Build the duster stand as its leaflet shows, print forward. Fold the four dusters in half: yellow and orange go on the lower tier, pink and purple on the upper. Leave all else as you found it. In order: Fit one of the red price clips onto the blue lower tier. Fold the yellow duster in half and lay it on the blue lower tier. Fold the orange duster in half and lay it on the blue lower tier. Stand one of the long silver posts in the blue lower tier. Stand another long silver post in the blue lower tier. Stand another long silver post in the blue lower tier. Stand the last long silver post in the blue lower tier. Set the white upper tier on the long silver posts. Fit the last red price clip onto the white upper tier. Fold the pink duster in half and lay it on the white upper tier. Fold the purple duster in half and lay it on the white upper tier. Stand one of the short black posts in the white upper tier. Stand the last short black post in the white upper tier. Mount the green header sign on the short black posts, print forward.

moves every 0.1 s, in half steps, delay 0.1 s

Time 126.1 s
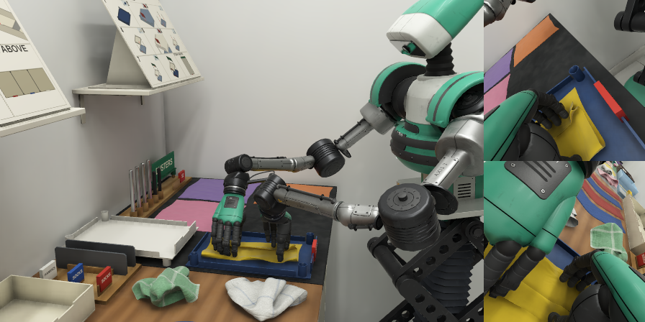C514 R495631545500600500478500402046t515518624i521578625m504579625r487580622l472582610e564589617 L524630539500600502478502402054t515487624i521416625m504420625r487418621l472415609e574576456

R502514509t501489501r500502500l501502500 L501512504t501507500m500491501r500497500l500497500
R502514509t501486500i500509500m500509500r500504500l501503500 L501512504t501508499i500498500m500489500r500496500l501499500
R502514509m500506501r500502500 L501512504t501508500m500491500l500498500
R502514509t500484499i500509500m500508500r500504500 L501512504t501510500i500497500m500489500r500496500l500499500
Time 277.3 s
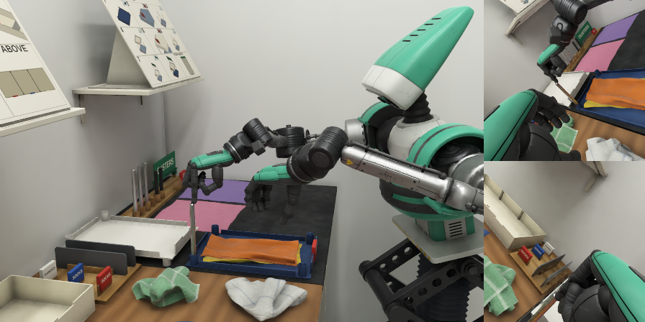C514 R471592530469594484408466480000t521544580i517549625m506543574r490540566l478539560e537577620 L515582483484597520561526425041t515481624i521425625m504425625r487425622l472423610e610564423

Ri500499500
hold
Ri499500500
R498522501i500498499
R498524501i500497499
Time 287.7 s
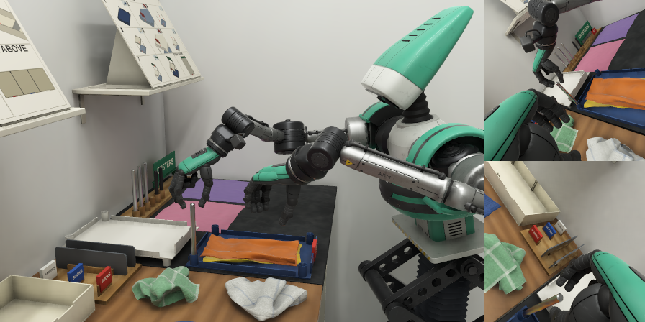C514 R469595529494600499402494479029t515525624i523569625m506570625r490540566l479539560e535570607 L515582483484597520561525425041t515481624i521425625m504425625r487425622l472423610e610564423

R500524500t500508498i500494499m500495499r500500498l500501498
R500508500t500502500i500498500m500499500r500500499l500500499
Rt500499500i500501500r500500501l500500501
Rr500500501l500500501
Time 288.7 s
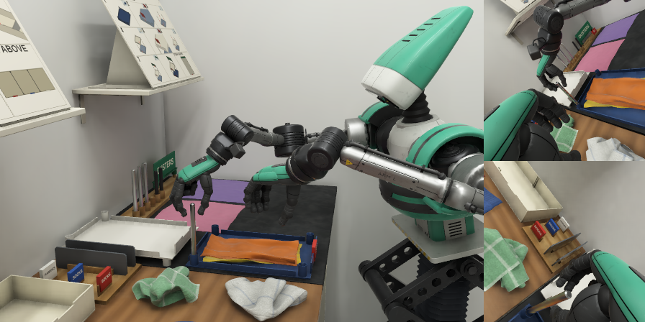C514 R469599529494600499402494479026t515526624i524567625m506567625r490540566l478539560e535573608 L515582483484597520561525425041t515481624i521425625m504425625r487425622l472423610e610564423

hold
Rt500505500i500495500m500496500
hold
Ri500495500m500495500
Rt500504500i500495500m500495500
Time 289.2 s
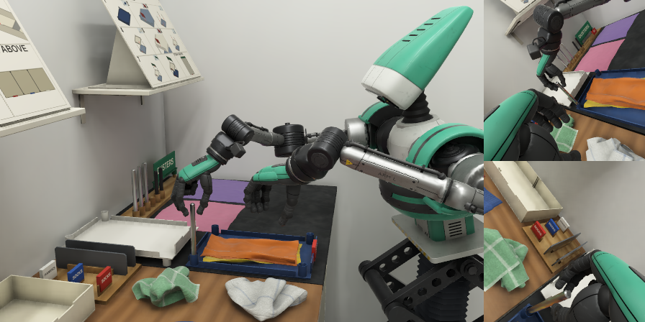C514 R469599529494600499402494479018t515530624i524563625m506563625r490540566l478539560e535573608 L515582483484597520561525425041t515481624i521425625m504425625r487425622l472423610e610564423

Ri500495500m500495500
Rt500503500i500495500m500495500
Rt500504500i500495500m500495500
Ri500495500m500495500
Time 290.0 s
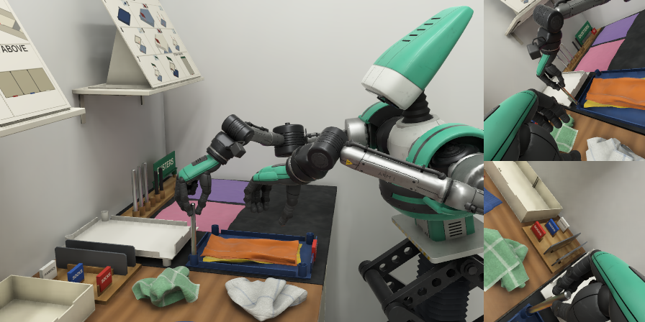C514 R469599529494600499402494479005t515534624i524554626m506555625r490540566l478539560e535573608 L515582483484597520561525425041t515481624i521425625m504425625r487425622l472423610e610564423

Rr500500497l501500497
Ri499496499m500496498r500500497
Rr500500497l501500498
Rr500500497l501500498
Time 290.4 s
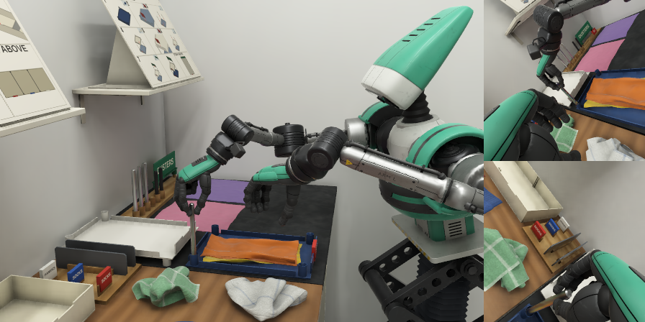C514 R469599529494600499402494479004t515536624i524555625m507555625r490540562l479539556e535573608 L515582483484597520561525425041t515481624i521425625m504425625r487425622l472423610e610564423

hold
R500498500r500500497l500500498
R500496500
R500494500r500501497l500500498
R502492501
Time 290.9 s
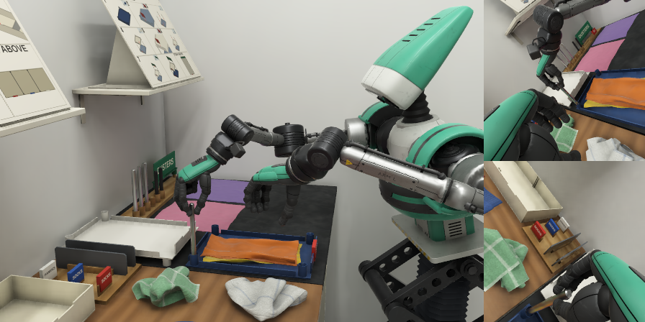C514 R469599529494600499402494479004t515536624i524555626m507555625r490540559l479539554e535573608 L515582483484597520561525425041t515481624i521425625m504425625r487425622l472423610e610564423

R502492501
Rr499501499l500501499
R500496500
hold
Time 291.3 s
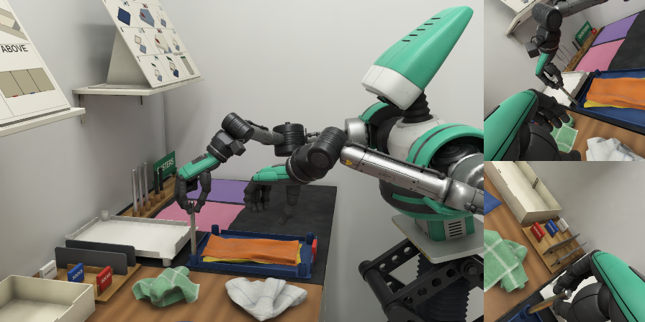C514 R469598529494600499402494479004t515536624i524555626m507555625r490541557l479540552e535572608 L515582483484597520561525425041t515481624i521425625m504425625r487425622l472423610e610564423

Rr500502499l500501499
hold
hold
R500494500
R500490500
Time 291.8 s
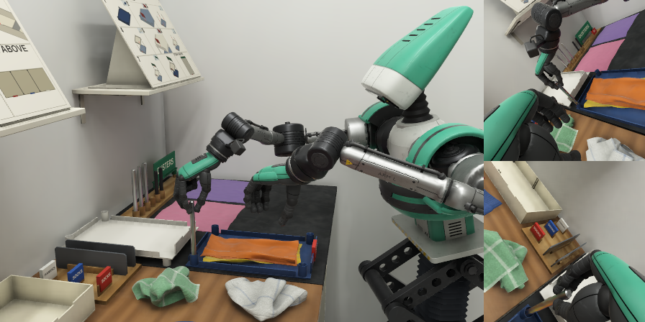C514 R469597529494600499402494479004t515536624i524555626m507555625r490543556l478541551e535572607 L515582483484597520561525425041t515481624i521425625m504425625r487425622l472423610e610564423

R500484500
R501480502e498484499
R501476502
R500476500
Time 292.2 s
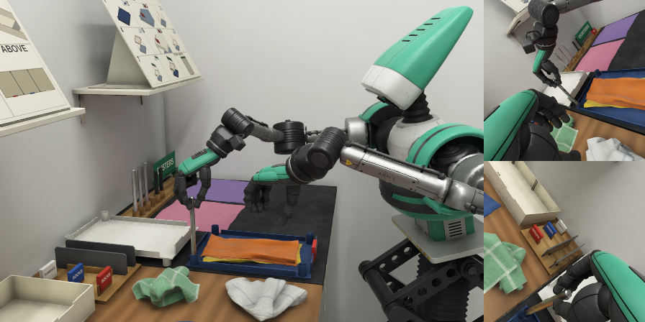C514 R469594529494600499402494479004t515536624i524555626m507555625r490543556l478541551e535570607 L515582483484597520561525425041t515481624i521425625m504425625r487425622l472423610e610564423

R501476498
R500478500
R501482502
R501486502
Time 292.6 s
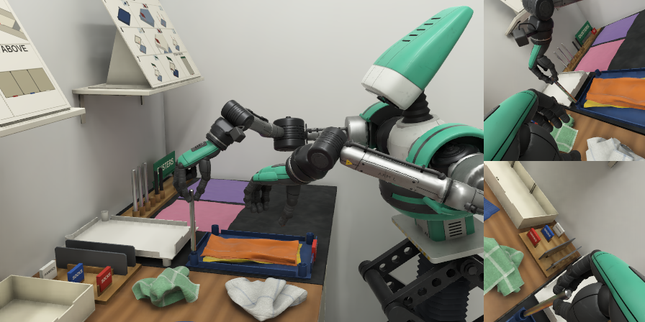C514 R469590529494600499403494479004t515536624i524555626m507555625r490543556l478541551e535568607 L515582483484597520561525425041t515481624i521425625m504425625r487425622l472423610e610564423

hold
hold
hold
R501502498
R501504498
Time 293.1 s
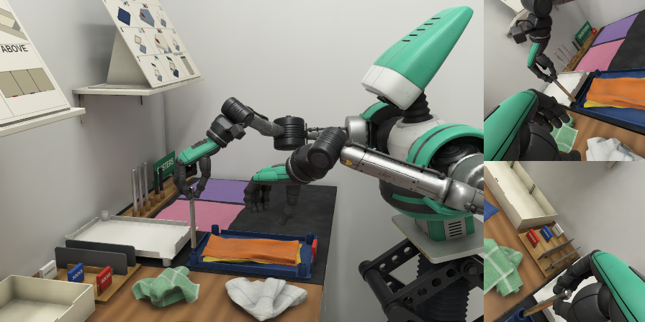C514 R469588529494600499402494479004t515536624i524555626m507555625r490543556l478541551e535567606 L515582483484597520561525425041t515481624i521425625m504425625r487425622l472423610e610564423

R500506500
R500508500
R500512500
R500516500
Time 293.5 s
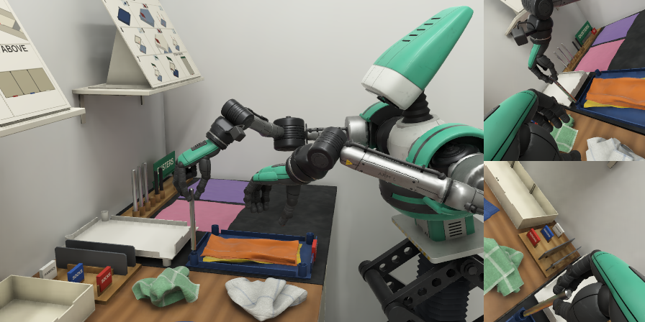C514 R469590528494600499402494479004t515536624i524555626m507555625r490543556l478541551e535568606 L515582483484597520561525425041t515481624i521425625m504425625r487425622l472423610e610564423

R502516501
R502516501
R500516500
R500516500
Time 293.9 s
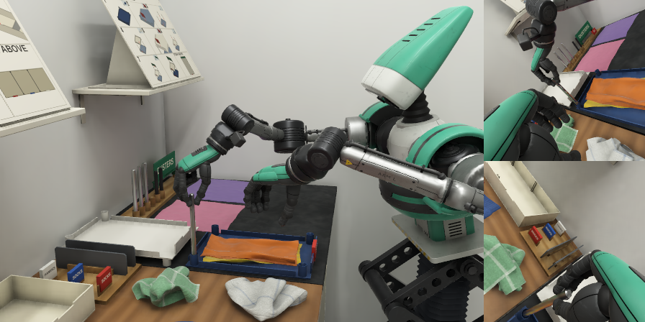C514 R469593528494600499402494479004t515536624i524555626m507555625r490543556l478541551e535570607 L515582483484597520561525425041t515481624i521425625m504425625r487425622l472423610e610564423

R500516500
R500516500
R500514500
R500510500
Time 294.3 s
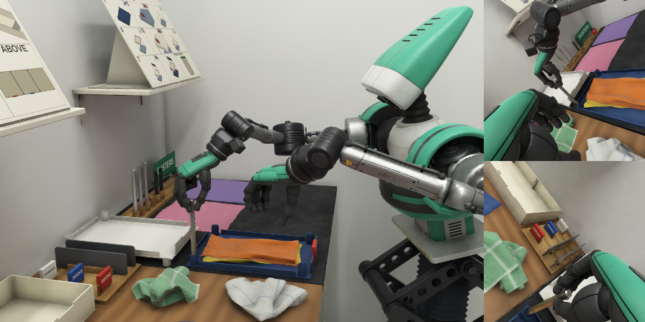C514 R469597528494600499402494479004t515536624i524555626m507555625r490543556l478541551e535572607 L515582483484597520561525425041t515481624i521425625m504425625r487425622l472423610e610564423

R500506500
R502504501t502507498i499495498l500501500
R502502501
hold
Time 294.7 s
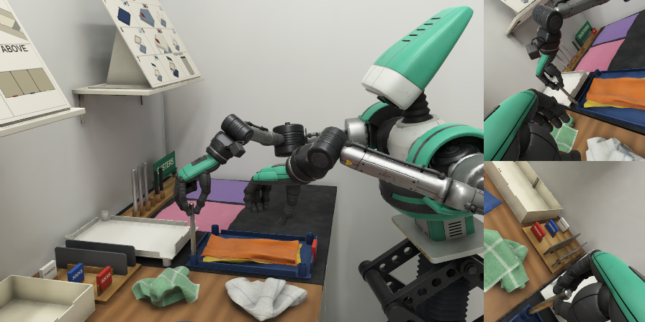C514 R469599528494600499402494479004t516536624i524555626m507555625r490543556l478542551e535573607 L515582483484597520561525425041t515481624i521425625m504425625r487425622l472423610e610564423

hold
R500502500t501505499i499497499m499497499r500500501l501499501
R500504500499500502500
R502508501r500499502l501499502
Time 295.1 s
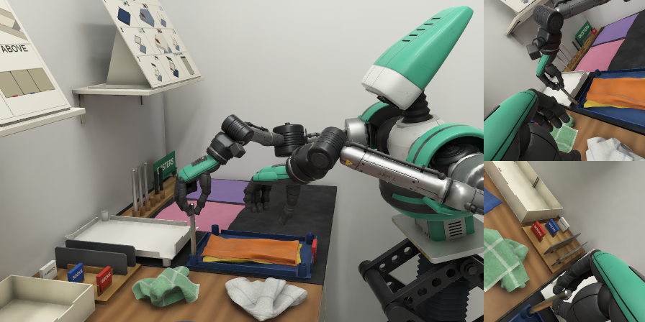C514 R469599528494600499402494479004t516536624i524554625m506555625r490543556l478542551e535573608 L515582483484597520561525425041t515481624i521425625m504425625r487425622l472423610e610564423

R502514501499500504500
R502518501498500506500t501506498i499496499
R500522500498500506500t500507498r500500499l500500499
R500524500500500506500m500497499r500501499l500501499e501508511
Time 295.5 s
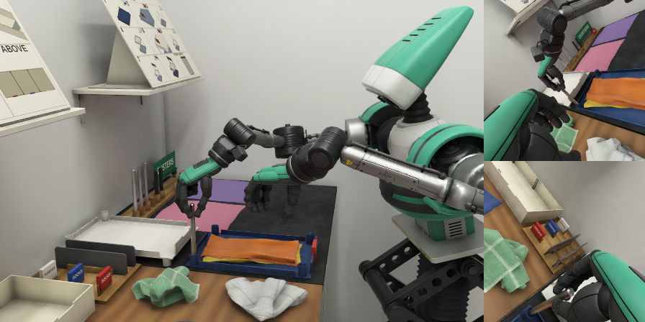C514 R469601528491600498403491479003t517536624i524554625m506554625r490542558l478541553e535574609 L515582483484597520561525425041t515481624i521425625m504425625r487425622l472423610e610564423

R499526502500500506500i499496498r500501498e501508511
R501524502498500506500l500501499e501510511
R502528501499500504500
R499528502498500506500
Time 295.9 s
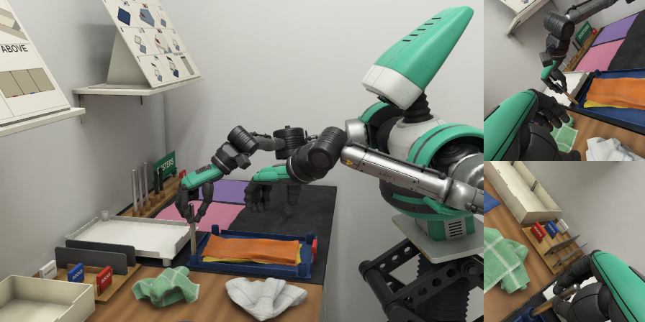C514 R469604528487599497403486479002t517537624i524554625m506555625r490543556l478542552e536576611 L515582483484597520561526425041t515481624i521425625m504425625r487425622l472423610e610564423

R500526500498500506500
R501524502501500504500
R502522501501500504500
R499518502t498506498m500496498
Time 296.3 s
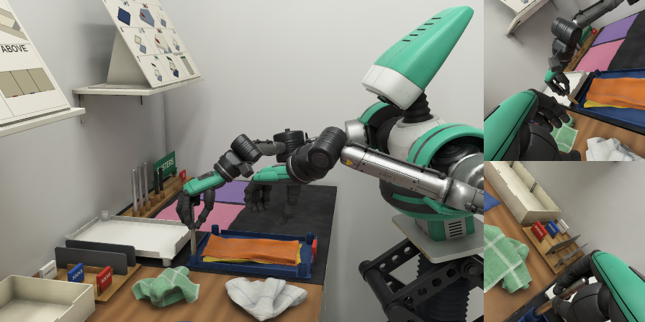C514 R469608528483598496404482479002t517537624i524553625m506555625r490543556l478542551e536578613 L515582483484597520561525425041t515481624i521425625m504425625r487425622l472423610e610564423

R499514502499500502500
hold
hold
hold
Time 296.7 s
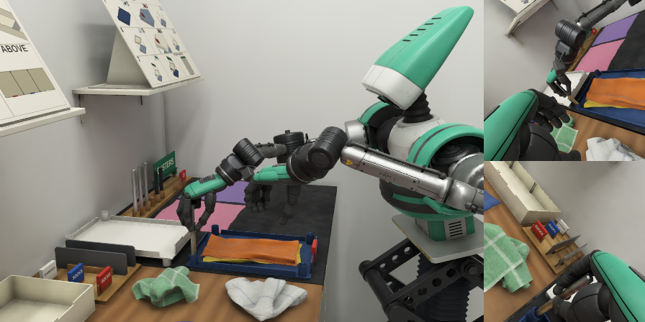C514 R469609528481598496404480479002t516537624i524553625m506556625r490543556l478542551e536579613 L515582483484597520561525425041t515481624i521425625m504425625r487425622l472423610e610564423

R498512501
R498514501
R499516502
R499516502
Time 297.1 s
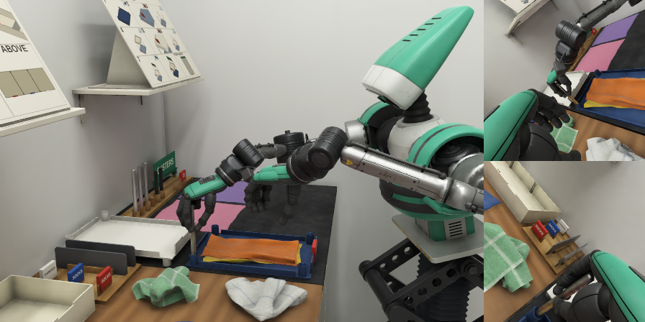C514 R469610528481598496404480479003t516537624i524553625m506556625r490543556l478542551e536580613 L515582483484597520561525425041t515481624i521425625m504425625r487425622l472423610e610564423

hold
hold
hold
R498512501t499506498i499498499
R498514501
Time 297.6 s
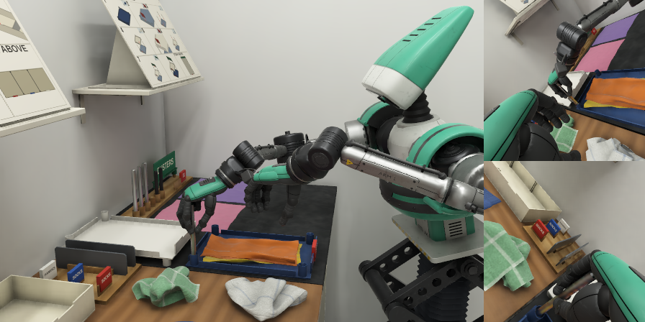C514 R469611528481598496404480479003t516537624i524553625m506556625r490543556l478542551e537580613 L515582483484597520561525425041t515481624i521425625m504425625r487425622l472423610e610564423

R499516502
R499516502
hold
hold
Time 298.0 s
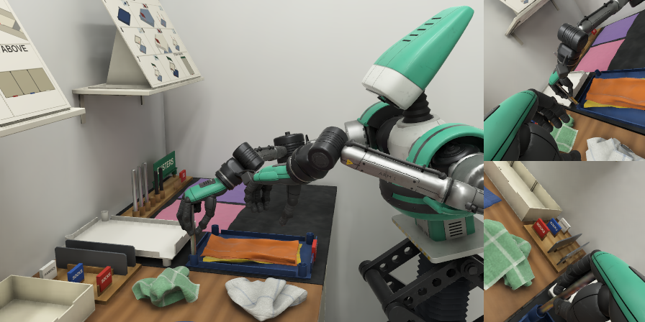C514 R469612528481598496404480479003t515537624i524554625m506556625r490543556l478542551e537581613 L515582483484597520561525425041t515481624i521425625m504425625r487425622l472423610e610564423

hold
R498512501
R498514501
R499516502
R499516502
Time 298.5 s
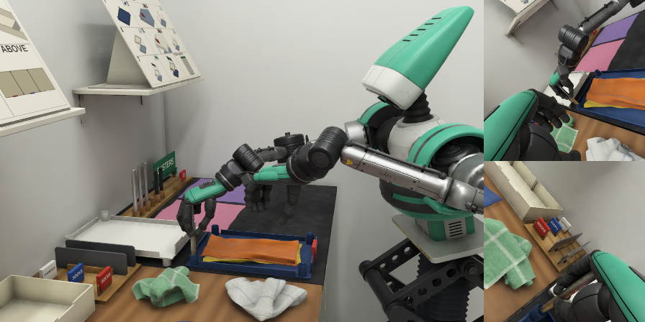C514 R469613528481598496404480479003t515537624i524554625m506556625r490543556l478542551e537581613 L515582483484597520561525425041t515481624i521425625m504425625r487425622l472423610e610564423

hold
hold
R498516501
R498520501
R498522501
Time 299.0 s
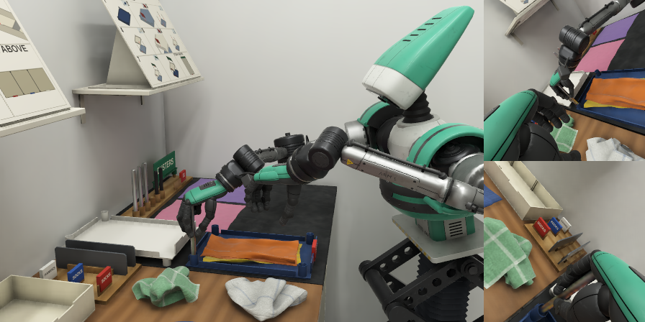C514 R469613528480598496404480479003t515537624i524554625m506556625r490543556l478542551e537582614 L515582483484597520561525425041t515481624i521425625m504425625r487425622l472423610e610564423

R498524501
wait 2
R498526501
R498528501
R499532502t501507498i499497499
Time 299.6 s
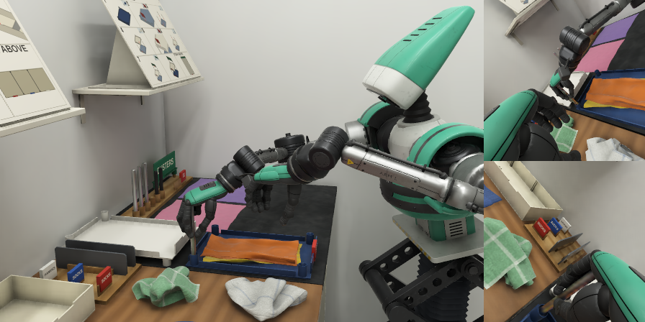C514 R469614528480598496404479479003t515537624i524553624m506556625r490543556l478542551e537582613 L515582483484597520561526425041t515481624i521425625m504425625r487425622l472423610e610564423

R498534501
R497534503
hold
hold
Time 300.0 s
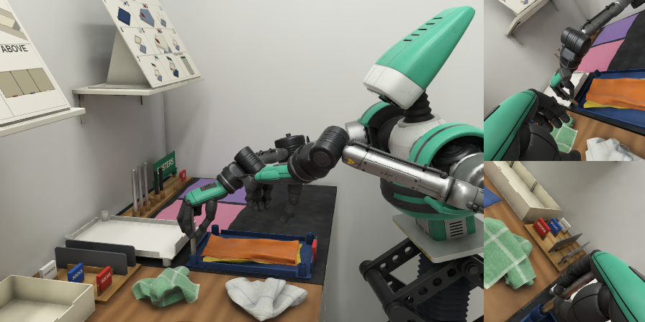C514 R469614528479598495405478479003t515537623i523554625m506556625r490543556l478542551e537582614 L516582483484597520561526425041t515481624i521425625m504425625r487425622l472423610e610564423

R498534501
R498538501
R498540501
R498542501
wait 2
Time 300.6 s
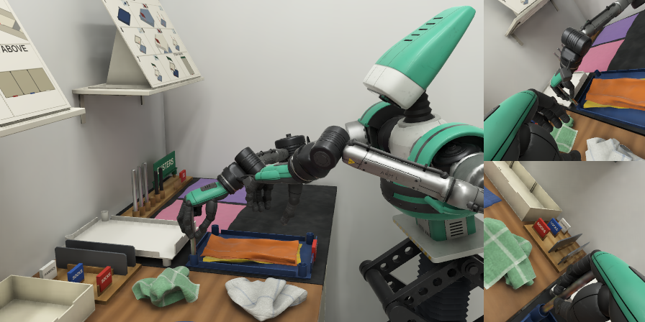C514 R470614528478597495405478479003t515537623i523554625m506557625r490543556l478542551e537583614 L516582483484597520561526425041t515481624i521425625m504425625r487425622l472423610e610564423

R495546503
R495548503
R497550503
R498554501
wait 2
R495554503
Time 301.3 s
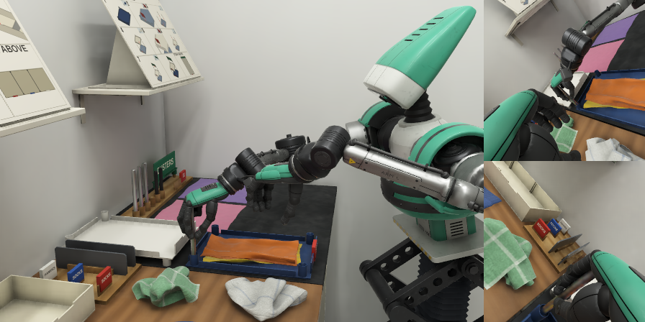C514 R470614528477597495405477479003t515537623i523553625m506557625r490543556l478542551e537583614 L516582483484597520561526425041t515481624i521425625m504425625r487425622l472423610e610564423

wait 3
R495558503
R495560503
R495562503
hold
R492506498501500498500
hold
R490510497
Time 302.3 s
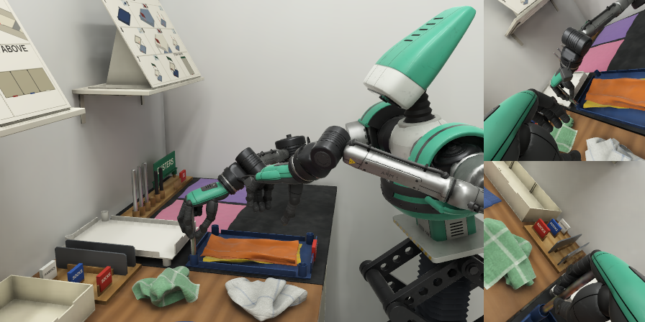C514 R469614528477597495405477479003t515537624i523553625m506556625r490543556l478542551e537583614 L516582483484597520561525425041t515481624i521425625m504425625r487425622l472423610e610564423

hold
hold
R494510498
hold
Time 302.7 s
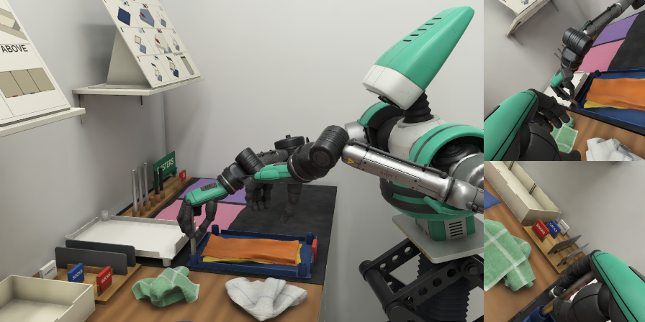C514 R469614528477597494405476479003t515536624i523552624m506556625r490543556l478542551e537583614 L515582483484597520561526425041t515481624i521425625m504425625r487425622l472423610e610564423

R494508498
hold
R494506498
hold
R494504498
hold
hold
R494502498
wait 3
R494500498
R494496498
R494494498
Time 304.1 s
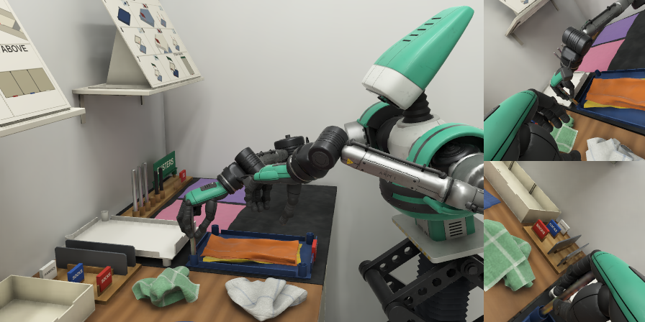C514 R469614528477597494405476479003t515536624i523552624m506556625r490543556l478542551e537583614 L515582483484597520561525425041t515481624i521425625m504425625r487425622l472423610e610564423

R496492499
R496492499
hold
hold
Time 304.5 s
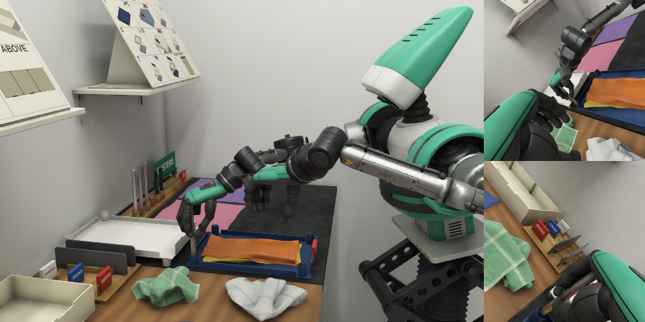C514 R469613528478597495405477479004t515534624i523552624m506555625r490543556l478542551e537583614 L515582483484597520561525425041t515481624i521425625m504425625r487425622l472423610e610564423

hold
R498494499
R498492499
R498488499
R498486499
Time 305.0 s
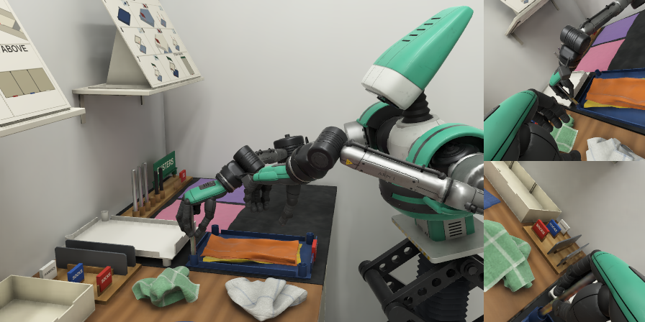C514 R469613528478598495405478479004t515534624i523552624m506555625r490543556l478542551e537583614 L515582483484597520561525425041t515481624i521425625m504425625r487425622l472423610e610564423

hold
R498490499
Rt499510497
Ri500500501m500497499
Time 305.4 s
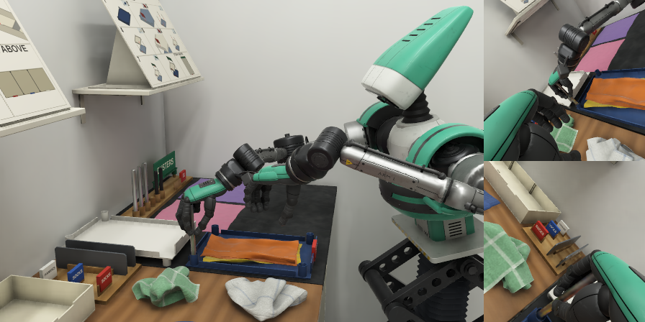C514 R469612528478598495405478479004t516534624i523551624m506555625r490543556l478542551e537582613 L515582483484597520561525425041t515481624i521425625m504425625r487425622l472423610e610564423

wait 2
Rt499508498i500499499
Rt500502499m500499499
Rt500499500i500501500m500501500
Rt500499500i500502501
Rt500499500i500503501m500502500
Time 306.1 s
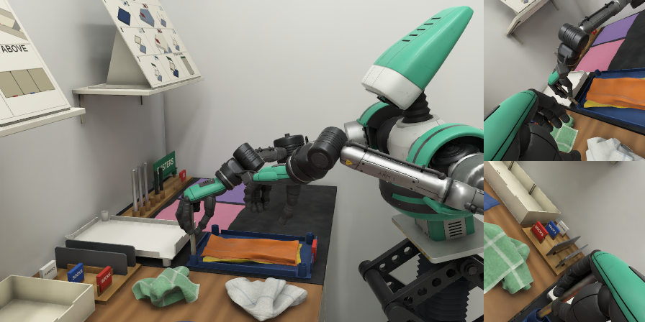C514 R468611528478597495405478479006t516533625i523551624m506556626r490543556l478542551e537582613 L515582483484597520561525425041t515481624i521425625m504425625r487425622l472423610e610564423

Rt500498500i500503500m500503500
Rt500495500i500508500m500507500r500499501l500499501
Rt499490500i500514501m500511500r500499502l500500503
Rt499493500r500498506l500499504
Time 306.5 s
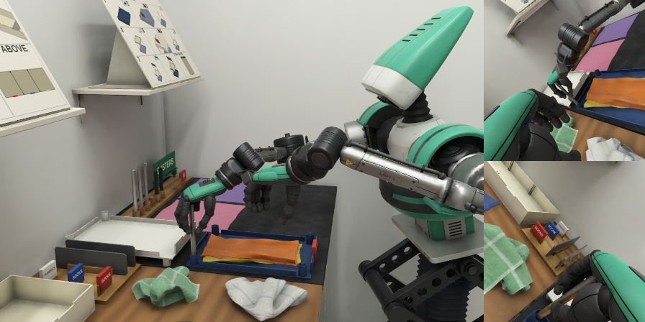C514 R468611528478597495405477479013t516530625i523556625m506560626r490543556l478542551e537582613 L515582483484597520561525425041t515481624i521425625m504425625r487425622l472423610e610564423

Rt499498500r500499504l501498506
Ri501503500r500497504
Rr500498503l500500502
Rr500499503l500500502
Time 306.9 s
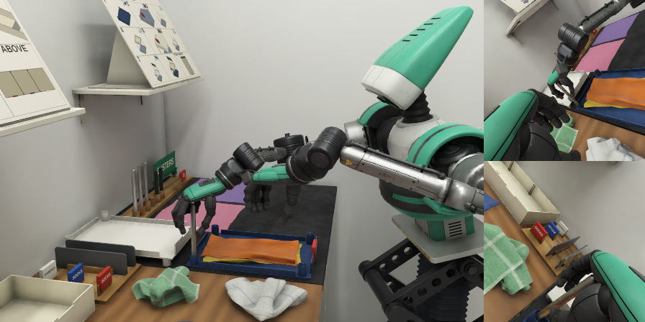C514 R468611528478597495405477479029t515524625i523568626m506569626r490540562l478540557e537582613 L515582483484597520561525425041t515481624i521425625m504425625r487425622l472423610e610564423

hold
Rr500501502l501499502
hold
hold
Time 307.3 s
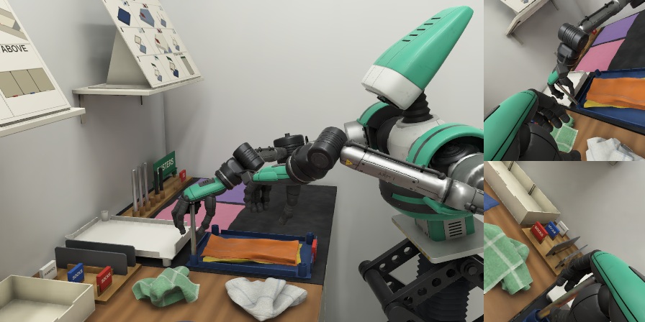C514 R468611528478597495405477479029t515525625i524569626m506569626r490539565l478539559e537582613 L515582483484597520561525425041t515481624i521425625m504425625r487425622l472423610e610564423

hold
hold
hold
R500496500
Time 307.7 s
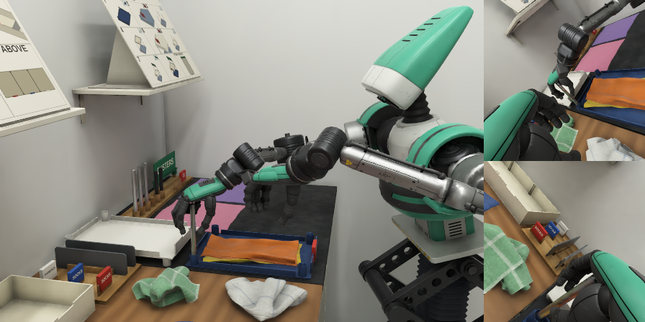C514 R468611528478597495405477479029t515525625i524569626m506569626r490540565l479539560e537582613 L515582483484597520561525425041t515481624i521425625m504425625r487425622l472423610e610564423

R502490501501500498500t500501500i500499500m500499500
R502484501502500494500
R502480501502500492500
R499476502503500490500
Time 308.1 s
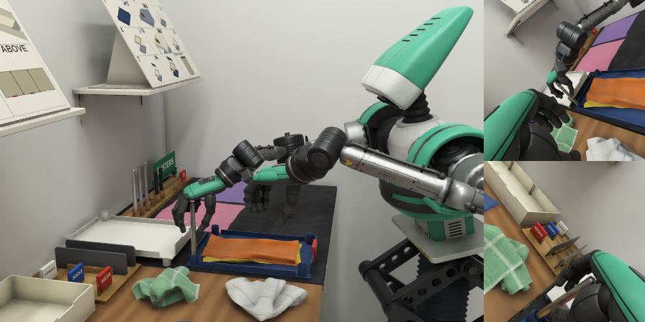C514 R469610528480598495404479479028t515525625i524568626m506568626r490540565l479539560e537581613 L515582483484597520561525425041t515481624i521425625m504425625r487425622l472423610e610564423

R499470502503500488500t500501500i500499500m500499500
R499470502503500488500
R499470502503500488500t500502500i500498500
R501474502501502490500m500499500e497476489
